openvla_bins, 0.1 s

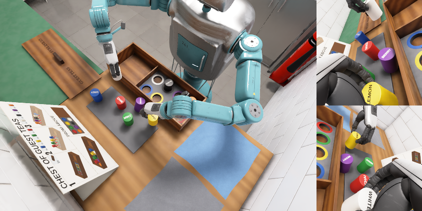R -197 -169 831, -3 43 90, 22 88 -42, 40, tips 15 19 124, 21 73 125, 4 75 125. L -22 47 801, -4 43 90, 95 29 -10, 40, tips 15 -20 124, 21 -74 125, 4 -75 125. Base. Camera 844, 3 -43 -90

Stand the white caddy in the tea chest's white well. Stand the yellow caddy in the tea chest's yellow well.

141 127 130 128 128 128 66 128 128 128 128 128 128 128 128 128 128 127 125 128 128 128 66 128 128 128 128 128 128 128 128 128 128 128 128
